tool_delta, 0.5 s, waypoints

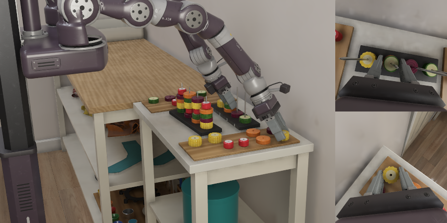R 342 612 1508, 46 86 -20, -41 1 -91, 43. L 206 591 1772, 47 87 16, 32 0 -95, 46. Base. Camera 638, -1 33 94, 100 4 0

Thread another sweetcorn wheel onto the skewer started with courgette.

R502486428505499492498 L493473444504500493509 B500500500
